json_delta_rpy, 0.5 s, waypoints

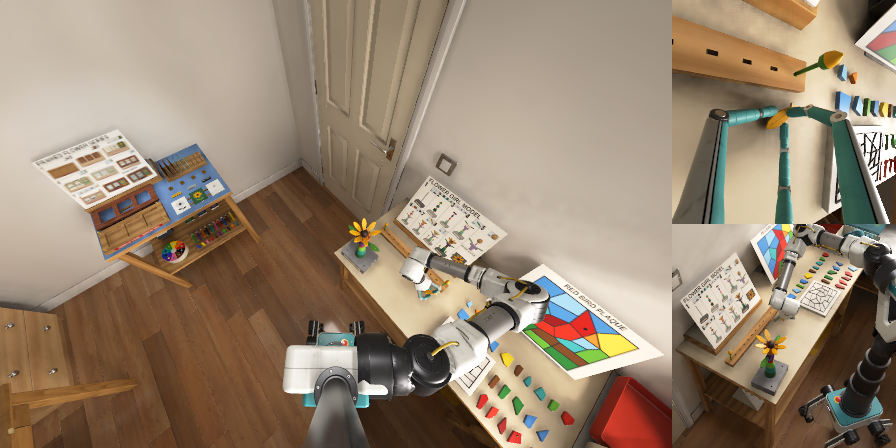R 312 -469 22, -10 -56 -82, -93 -25 29, 18, tips 0 -18 198, 9 5 198, -15 10 198. Base. Camera 51 -9 1154, 49 1 -87, 2 -100 -1

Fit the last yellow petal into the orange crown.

{"arm": {"position": {"x": -0.8, "y": -0.3, "z": 21.5}, "grip": 0.02, "thumb": {"thumb_x": 0.0, "thumb_y": 3.0, "thumb_z": 0.0}, "index": {"index_x": -0.5, "index_y": -0.6, "index_z": 0.0}, "middle": {"middle_x": 3.4, "middle_y": -3.5, "middle_z": -0.5}}, "base": {"forward": 0.0, "left": 0.2, "turn_left": 0.0}}
